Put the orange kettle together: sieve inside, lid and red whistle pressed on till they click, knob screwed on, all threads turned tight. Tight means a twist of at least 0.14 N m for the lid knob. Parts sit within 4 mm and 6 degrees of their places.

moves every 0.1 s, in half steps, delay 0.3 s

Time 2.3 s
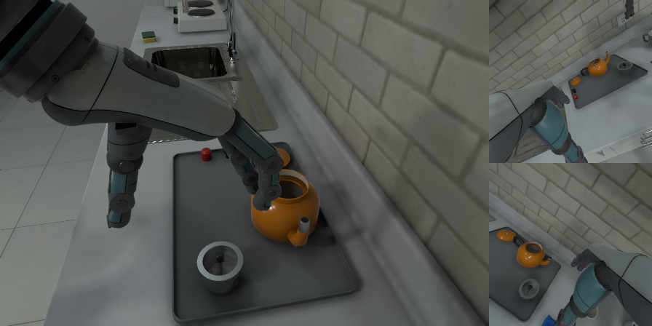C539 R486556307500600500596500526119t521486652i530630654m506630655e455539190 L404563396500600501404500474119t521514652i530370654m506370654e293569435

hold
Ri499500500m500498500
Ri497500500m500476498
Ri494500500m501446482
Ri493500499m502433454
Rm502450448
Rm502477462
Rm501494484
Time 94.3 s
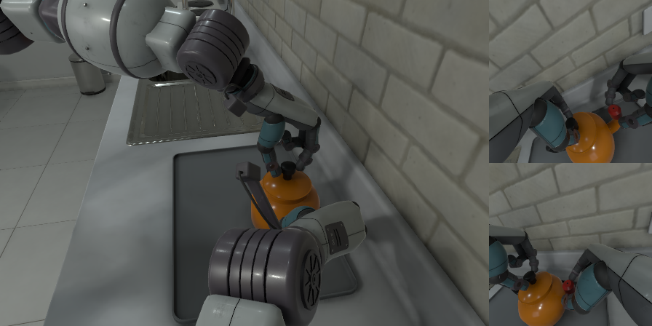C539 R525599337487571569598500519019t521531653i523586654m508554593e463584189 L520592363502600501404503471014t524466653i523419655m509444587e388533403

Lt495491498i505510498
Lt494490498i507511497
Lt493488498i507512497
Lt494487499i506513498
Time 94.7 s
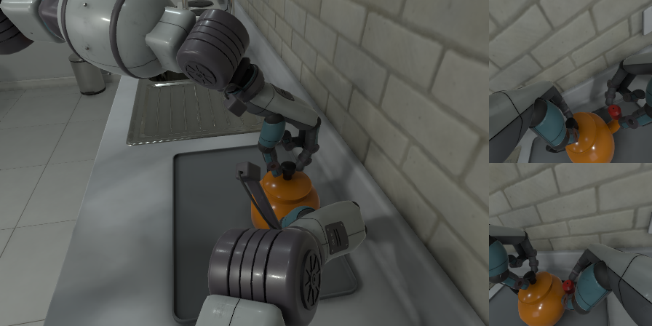C539 R525599337487571569598500519019t521531653i523586654m508554593e463584189 L520592363503600501404503471012t522465653i524420655m509444587e388533403

Lt495486499i505513498
Lt497485499i503513498
Li500512497
Lt495497499i503501499
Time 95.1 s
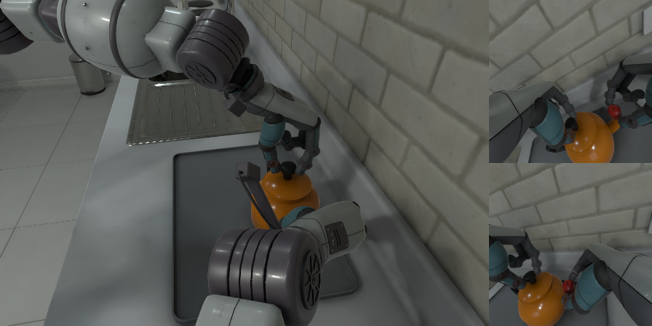C539 R525599337487571569598500519019t521531653i523586654m508554593e463584189 L520592363502600501404503471008t512462653i535424655m509444587e388533403

Lt495501499i504498499
Lt498503500i503496500
Lt504507500i496492500
Lt513510500i487490500
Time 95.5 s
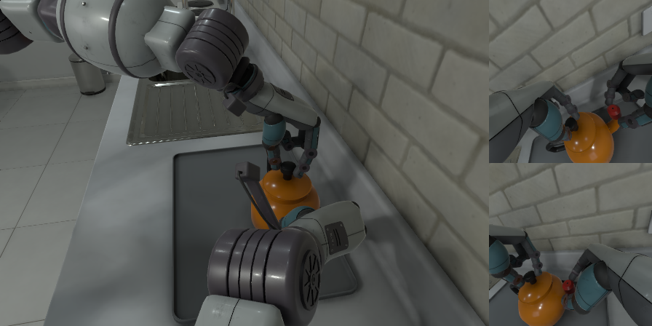C539 R525599337487571569598500519019t521531653i523586654m508554593e463584189 L520592363502600501404503471001t505458653i540428655m509444587e388533403

Lt519509500i482492500
Lt516504499i486496500
Lt510498499i493503500
Lt504492499i499509499
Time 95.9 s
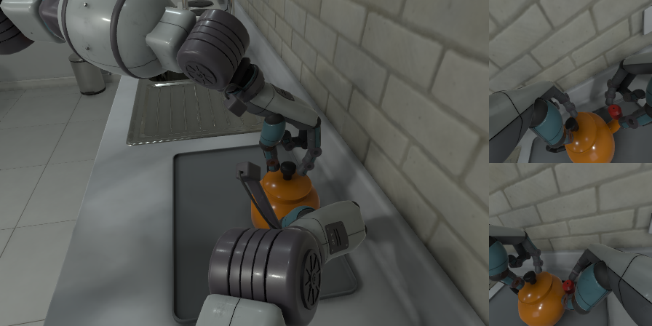C539 R525599337487571569598500519019t521531653i523586654m508554593e463584189 L520592363502600501404503471013t511466653i534419655m509444587e388533403

Lt501489499i501512499
Lt498491499i501510498
Li502510498
Lt496491498i504510497
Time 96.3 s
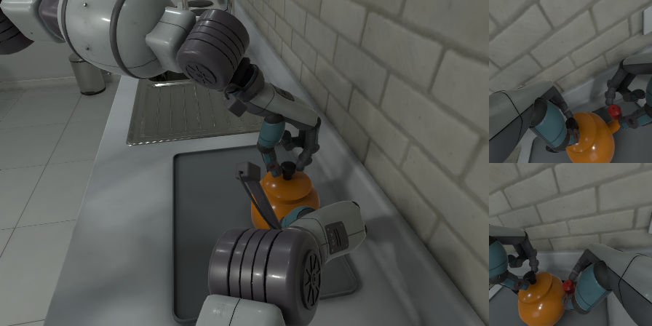C539 R525599337487571569598500519019t521531653i523586654m508554593e463584189 L520592363503600501404503471013t524466653i523420655m509444587e388533403

Lt494490498i505511497
Lt493488498i507511497
Lt493487498i507512497
Lt494486498i506513497
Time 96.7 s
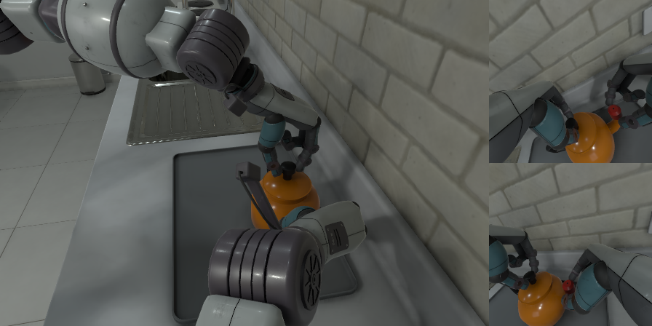C539 R525599337487571569598500519019t521531653i523586654m508554593e463584189 L520592363503600501404503471012t522465653i526421655m509444587e388533403

Lt496486499i503514498
Lt498486499i501513498
Lt495496500i503503500
Lt495499499i505499499
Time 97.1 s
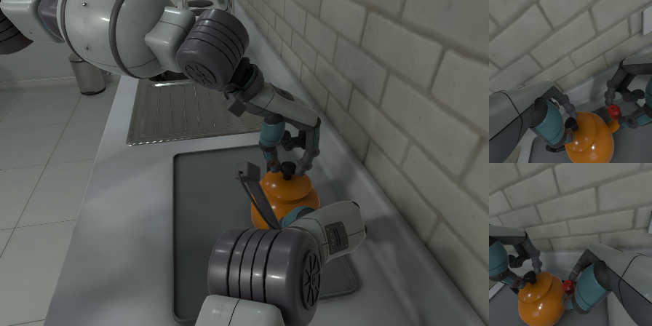C539 R525599337487571569598500519019t521531653i523586654m508554593e463584189 L520592363502600501404503471006t511461653i536425655m509444587e388533403

Lt496501499
Lt501505500i499494500
Lt510509500i491491500
Lt517510500i483490500
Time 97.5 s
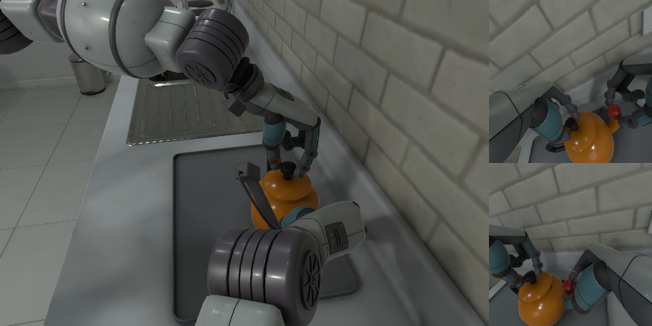C539 R525599337487571569598500519019t521531653i523586654m508554593e463584189 L520592363502600501404503471002t504459653i542428655m509444587e388533403

Lt518507500i483493500
Lt512501500i489500500
Lt506494499i497507499
Lt502489498i501512498
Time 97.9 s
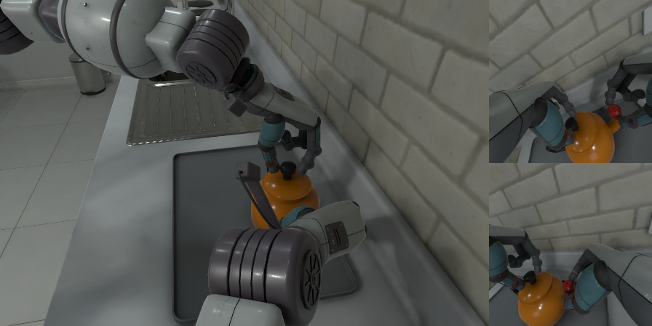C539 R525599337487571569598500519019t521531653i523586654m508554593e463584189 L520592363502600501404503471016t516467653i530418655m509444587e388533403

Lt499490498i502511498
Lt498491498
Lt497491498i503510498
Lt495490498i505510497
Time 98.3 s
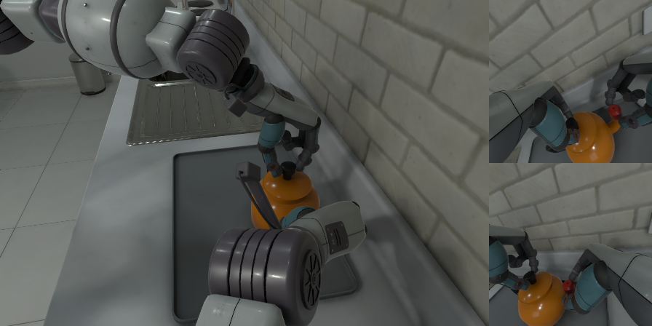C539 R525599337487571569598500519019t521531653i523586654m508554593e463584189 L520592363502600501404503471013t524465653i524420655m509444587e388533403

Lt493489498i506511497
Lt493487498i507512497
Lt494486499i506513498
Lt495485499i504513498
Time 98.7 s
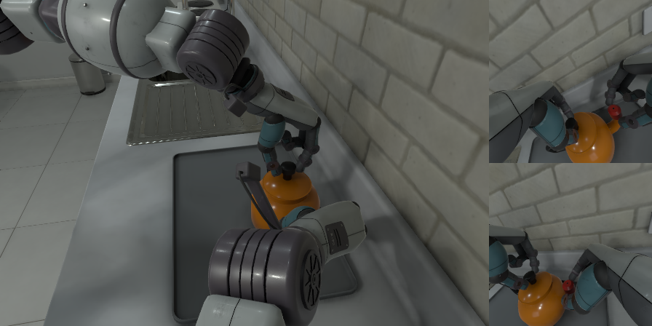C539 R525599337487571569598500519019t521531653i523586654m508554593e463584189 L520592363503600501404503471012t520465653i527421655m509444587e388533403

Li502513498
Lt495495499i503504499
Lt495498499i504501499
Lt495500499i504499499
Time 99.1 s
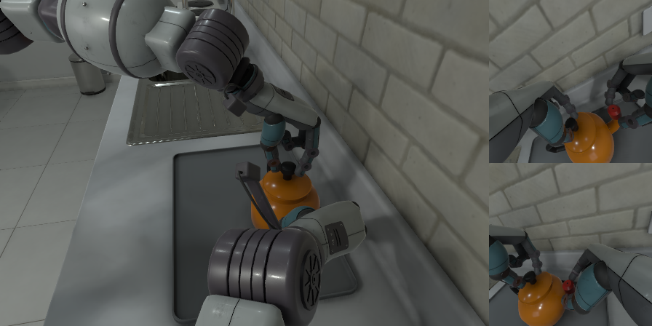C539 R525599337487571569598500519019t521531653i523586654m508554593e463584189 L520592363503600501404503471005t509460654i537426656m509444587e388533403

Lt499503500i501496500
Lt506507500i494492500
Lt515510500i486490500
Lt519508500i482492500
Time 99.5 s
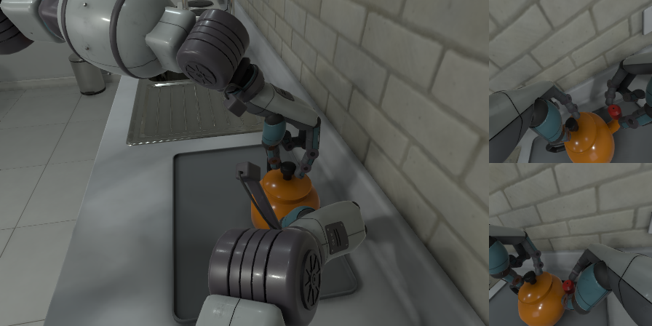C539 R525599337487571569598500519019t521531653i523586654m508554593e463584189 L520592363502600501404503471002t503459653i542427655m509444587e388533403

Lt515504500i487497500
L500502500t508497499i494504499
Lt503491499i500510499
Lt501489498i501512498
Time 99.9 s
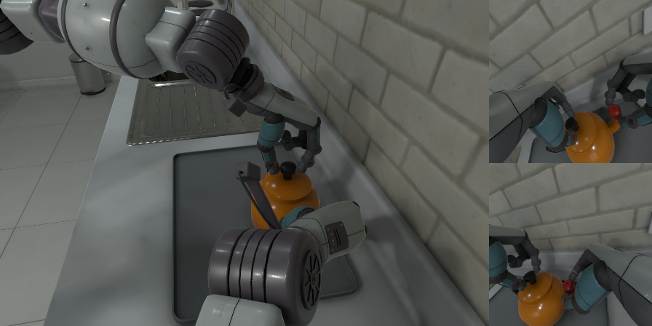C539 R525599337487571569598500519019t521531653i523586654m508554593e463584189 L520592363503600501404503471017t519468653i527417655m509444587e388533403

Lt498491499
Lt497491498i502510498
Lt495490498i504510498
Lt494489498i506511498
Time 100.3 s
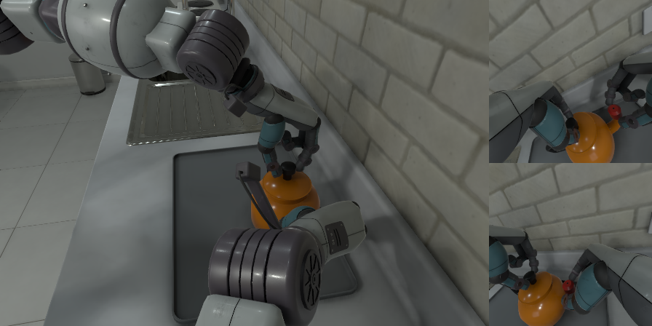C539 R525599337487571569598500519019t521531653i523586654m508554593e463584189 L520592363503600501404503471013t524465653i523420655m509444587e388533403

Lt493488498i507512497
Lt493487498i507513497
Lt494486498i505514497
Lt496486499i503514498
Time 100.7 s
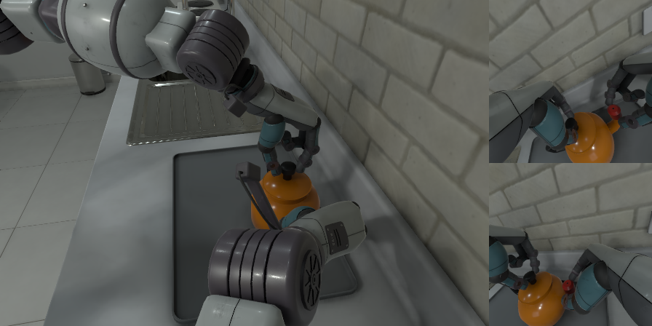C539 R525599337487571569598500519019t521531653i523586654m508554593e463584189 L520592363503600501404503471011t518464653i528421655m509444587e388533403

Lt499486499
Lt496496500i504502500
Lt495500499i505499499
Lt497502499i504497499
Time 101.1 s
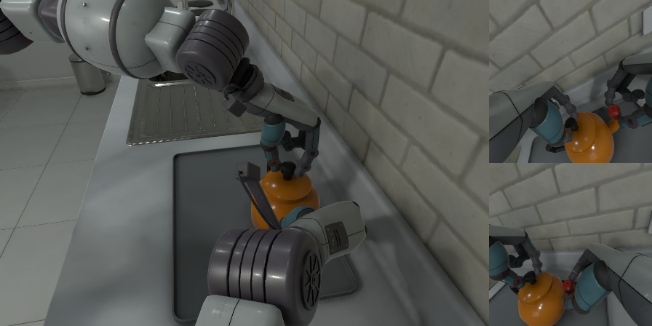C539 R525599337487571569598500519019t521531653i523586654m508554593e463584189 L520592363503600501404503471003t507460653i538427656m509444587e388533403

Lt503506500i498494500
Lt512510500i489490500
Lt518509500i482491500
Lt517505500i484495500
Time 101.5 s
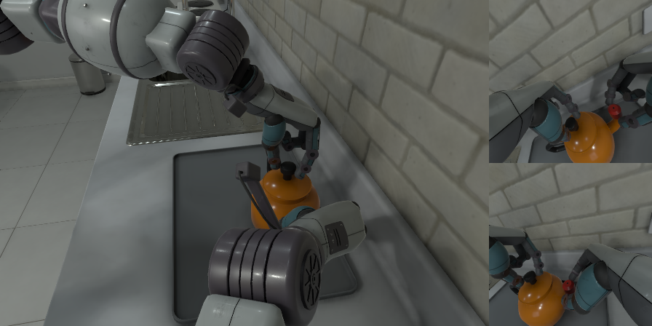C539 R525599337487571569598500519019t521531653i523586654m508554593e463584189 L520593363502600501404503471003t503459653i543426655m509444587e388533403

Lt511499500i491501500
Lt505493499i498508499
Lt502489498i501512498
Lt498490498i501511498
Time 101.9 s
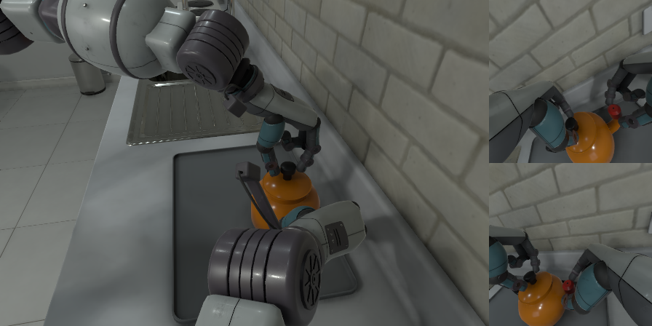C539 R525599337487571569598500519019t521531653i523586654m508554593e463584189 L520592363503600501404503471017t522468653i525417655m509444587e388533403

Lt497491498
Lt496491498i503510497
Lt494490498i505511497
Lt493489498i507512497
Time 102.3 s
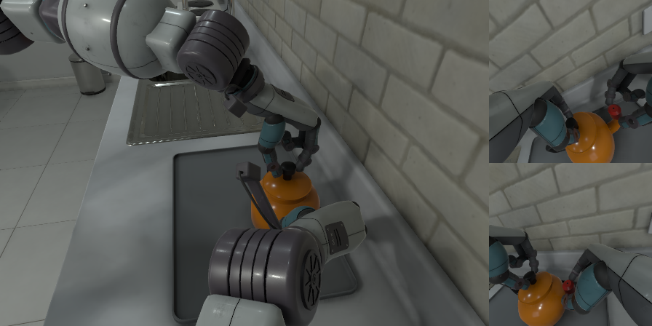C539 R525599337487571569598500519019t521531653i523586654m508554593e463584189 L520592363503600501404503471012t524465653i523420655m509444587e388533403

Lt493487499i507512498
Lt494486499i506513498
Lt496486499i504514498
Lt498486498i502513497
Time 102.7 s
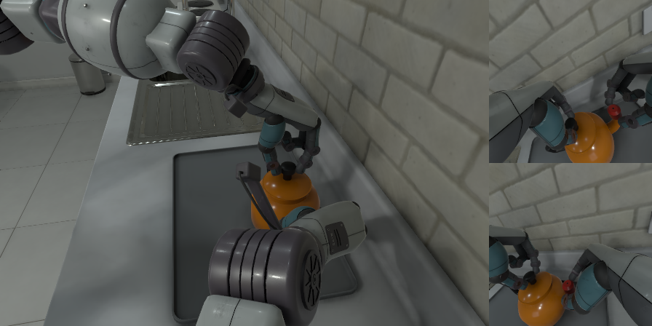C539 R525599337487571569598500519019t521531653i523586654m508554593e463584189 L520592363502600501404503471011t516464653i530421655m509444587e388533403

Lt496495499i504504499
Lt495498499i504500499
Lt495500500i504498500
Lt500504500i500495500
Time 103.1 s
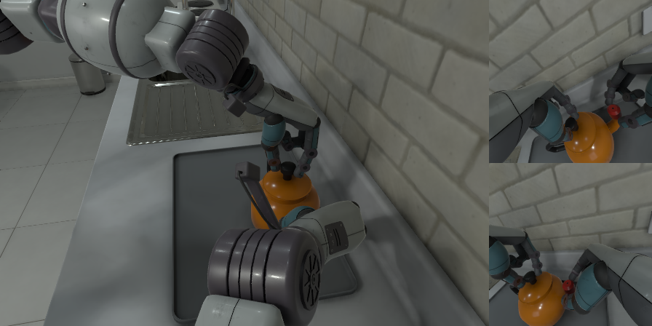C539 R525599337487571569598500519019t521531653i523586654m508554593e463584189 L520592363502600501404503471003t507459653i539428656m509444587e388533403

Lt508508500i492492500
Lt517510500i485491500
Lt519508500i483493500
Lt514503500i489498500
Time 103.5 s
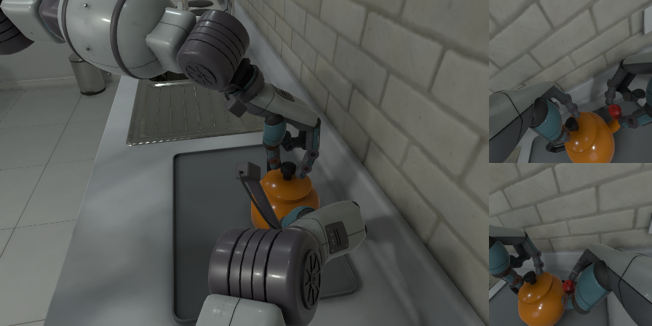C539 R525599337487571569598500519019t521531653i523586654m508554593e463584189 L520592363502600501404503471005t503460653i541425655m509444587e388533403

Lt507495499i495505499
Lt502490498i500510498
Lt500489498i501511498
Lt498491498
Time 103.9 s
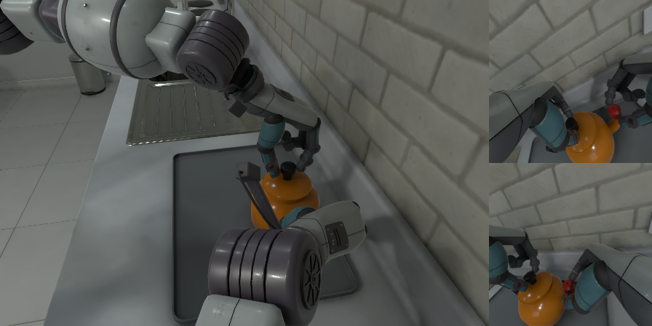C539 R525599337487571569598500519019t521531653i523586654m508554593e463584189 L520592363502600501404503471017t523468653i524417655m509444587e388533403

Lt496491498i502510498
Lt495491498i505511497
Lt493490498i506511497
Lt493488498i507512497
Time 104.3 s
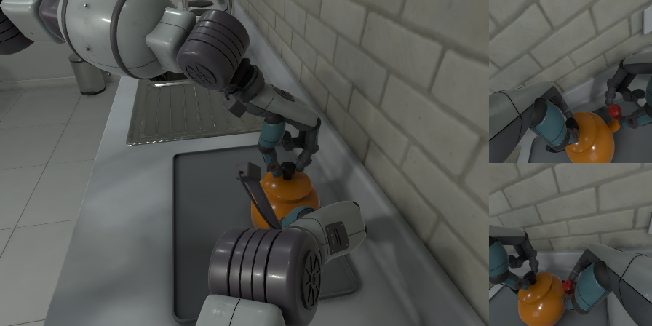C539 R525599337487571569598500519019t521531653i523586654m508554593e463584189 L520592363503600501404503471012t524465653i523420655m509444587e388533403

Lt493487499i506513498
Lt495486499i505513498
Lt497486499i503513498
Lt500486498i501512497
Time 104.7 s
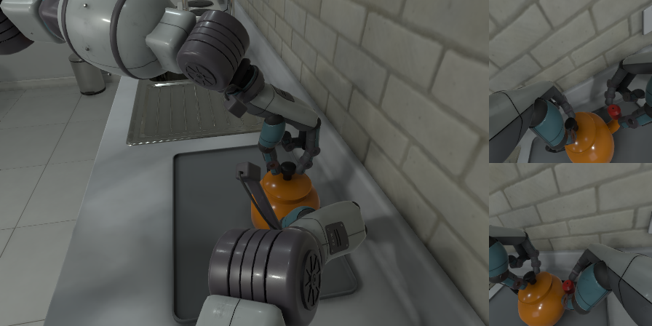C539 R525599337487571569598500519019t521531653i523586654m508554593e463584189 L520592363502600501404503471010t515464653i531422655m509444587e388533403

Lt495497499i504502499
Lt495500499i505498499
Lt497502500i502496500
Lt504507500i496492500
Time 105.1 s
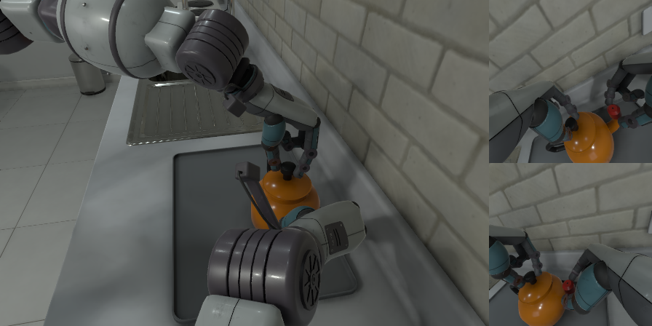C539 R525599337487571569598500519019t521531653i523586654m508554593e463584189 L520592363502600501404503471001t506458653i539429655m509444587e388533403

Lt513510500i487490500
Lt519509500i482492500
Lt516505500
Lt510498500i493503500
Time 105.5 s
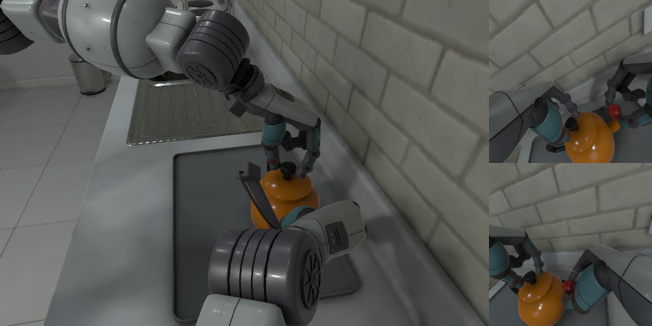C539 R525599337487571569598500519019t521531653i523586654m508554593e463584189 L520592363502600501404503471008t505462653i540423655m509444587e388533403

Lt504492499i499509499
Lt501489498i500512498
Lt498491498i501511498
Lt497491498i502510498
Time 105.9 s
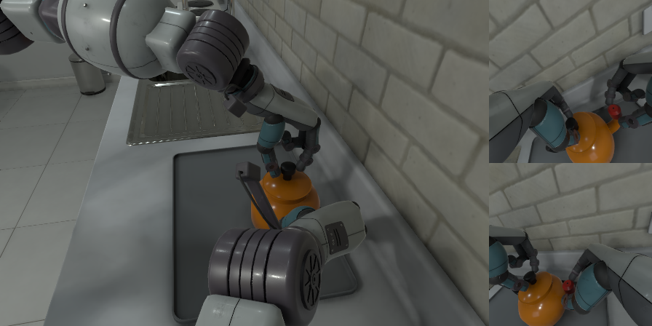C539 R525599337487571569598500519019t521531653i523586654m508554593e463584189 L520592363503600501404503471015t524467653i524418655m509444587e388533403

Lt496491498i504510498
Lt495490498i506510497
Lt493488498i507511497
Lt493487498i507512497
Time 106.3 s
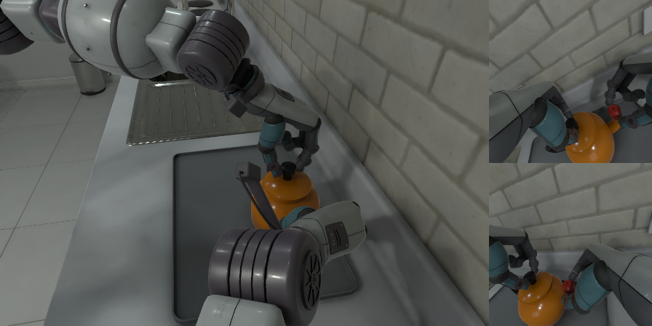C539 R525599337487571569598500519019t521531653i523586654m508554593e463584189 L520592363503600501404503471012t522465653i524421655m509444587e388533403

Lt494486499i505513498
Lt496485499i503513498
Li501513498
Lt496496499i504503499
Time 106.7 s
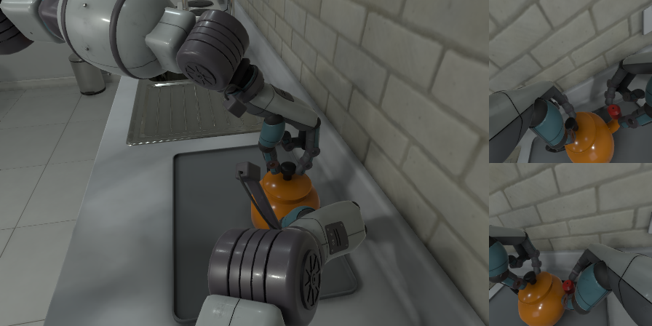C539 R525599337487571569598500519019t521531653i523586654m508554593e463584189 L520592363502600501404503471008t513463653i534423655m509444587e388533403

Lt495499499i505500499
Lt496501499i504497499
Lt501504500i499494500
Lt509509500i490491500
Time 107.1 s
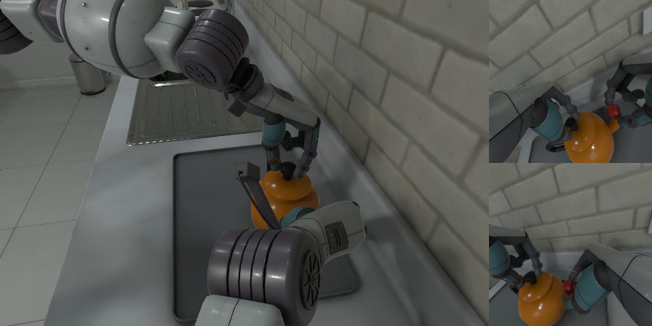C539 R525599337487571569598500519019t521531653i523586654m508554593e463584189 L520592363502600501404503471002t506459653i540428655m509444587e388533403

Lt517510500i483491500
Lt518507500i483494500
Lt512501500i490500500
Lt506494499i497506499
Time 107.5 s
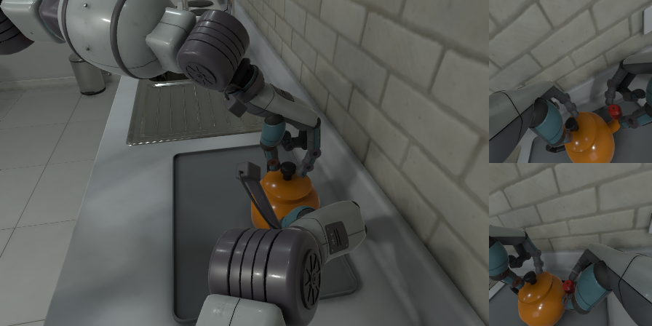C539 R525599337487571569598500519019t521531653i523586654m508554593e463584189 L520592363502600501404503471011t509464653i536421655m509444587e388533403

Lt502489499i501511499
Lt499490498i502511498
Lt498491498i501510498
Lt496491498i502510498
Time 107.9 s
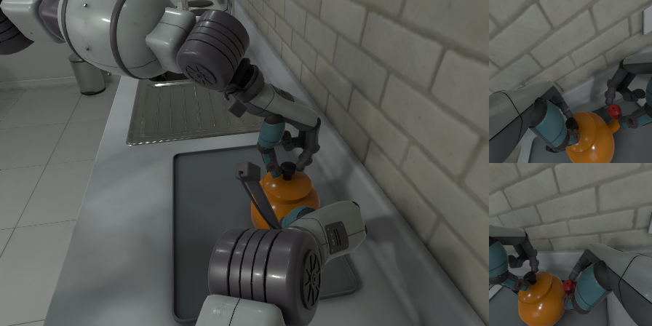C539 R525599337487571569598500519019t521531653i523586654m508554593e463584189 L520592363502600501404503471014t524466653i523419655m509444587e388533403

Lt495490498i504510497
Lt493489498i506511497
Lt493488498i507512497
Lt494486498i507513497
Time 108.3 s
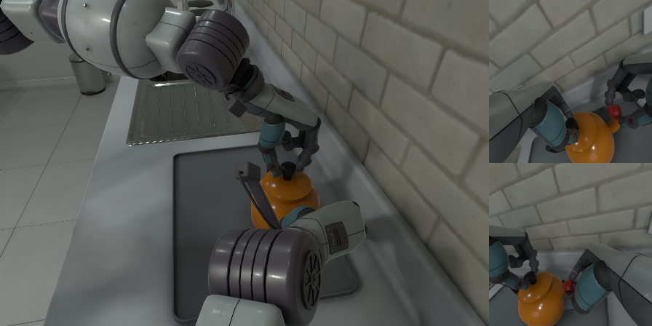C539 R525599337487571569598500519019t521531653i523586654m508554593e463584189 L520592363503600501404503471012t522465653i524420655m509444587e388533403

Lt495485499i505514498
Lt497486499i503513498
Lt495495500i504504500
Lt495498499i504501499
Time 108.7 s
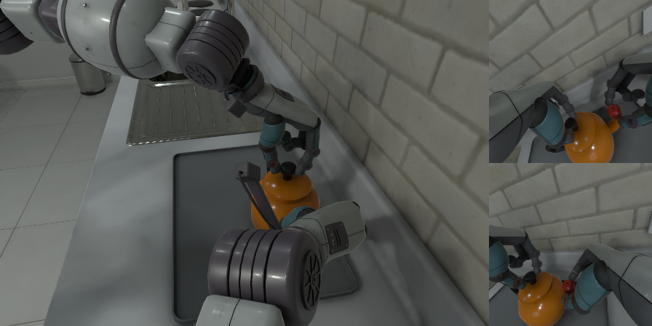C539 R525599337487571569598500519019t521531653i523586654m508554593e463584189 L520592363502600501404503471007t512462653i535424655m509444587e388533403

Lt495500499i504498499
Lt499503500i501496500
Lt506507500i494492500
Lt515510500i486491500
